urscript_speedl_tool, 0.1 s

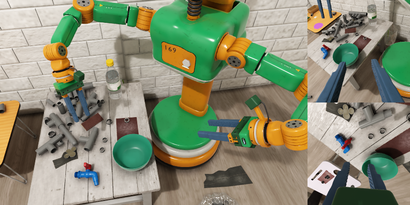R -255 631 502, 21 90 -37, 67 14 73, 34. L 154 553 390, -67 57 47, 63 12 76, 48. Camera 839, 0 75 66, 100 0 0

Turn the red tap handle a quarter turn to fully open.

speedl(in_tool([0.007, -0.028, 0.100, 0.20, -0.06, 0.65]), a=5) # right
rq_move(147) # right
speedl(in_tool([-0.014, 0.015, 0.048, 0.33, 0.25, -0.47]), a=5) # left
rq_move(102) # left
